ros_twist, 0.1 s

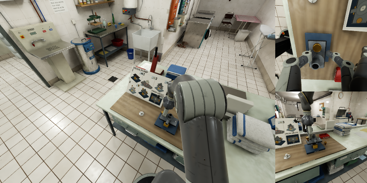R 499 366 146, 0 0 -100, 98 20 0, 33, tips 0 -30 176, 30 125 157, 0 26 178, -30 125 157. Camera -2 210 874, 50 48 -72, 69 -72 0

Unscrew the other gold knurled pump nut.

twist: {linear: {x: -0.152, y: -0.009, z: -0.001}, angular: {x: 0.00, y: 0.00, z: 0.01}}
gripper: {position: 0.030}
thumb: {thumb_x: 0.000, thumb_y: 0.000, thumb_z: 0.000}
index: {index_x: 0.000, index_y: 0.000, index_z: 0.000}
middle: {middle_x: 0.000, middle_y: 0.000, middle_z: 0.000}
ring: {ring_x: 0.000, ring_y: 0.000, ring_z: 0.000}
